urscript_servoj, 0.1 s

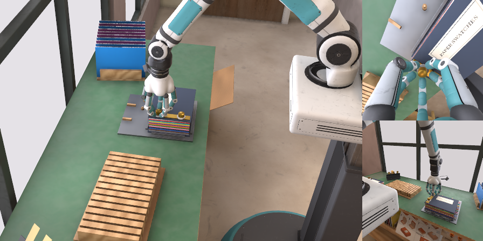R joints 3 45 103 0 32 -169, 585 -23 99, -1 0 -100, -97 24 1, 31, tips 0 -23 146, 22 -7 146, 14 19 146, -14 19 146, -22 -7 146. Torso joints 784. Base. Camera 323 1270 1076, 11 -78 -61, -98 -18 6
servoj([0.0460, 0.7856, 1.7958, 0.0044, 0.5641, -2.9491])
rq_move(205)
set_thumb([0.000, -0.023, 0.146])
set_index([0.022, -0.007, 0.146])
set_middle([0.014, 0.019, 0.146])
set_ring([-0.014, 0.019, 0.146])
set_little([-0.022, -0.007, 0.146])
set_torso([0.784])
set_base([0.000, 0.000, 0.0000])

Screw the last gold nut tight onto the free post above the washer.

servoj([0.0459, 0.7854, 1.7959, 0.0032, 0.5652, -2.9350])
rq_move(215)
set_thumb([0.000, -0.020, 0.146])
set_index([0.019, -0.006, 0.146])
set_middle([0.012, 0.016, 0.146])
set_ring([-0.012, 0.015, 0.146])
set_little([-0.019, -0.006, 0.146])
set_base([0.000, 0.000, -0.0001])
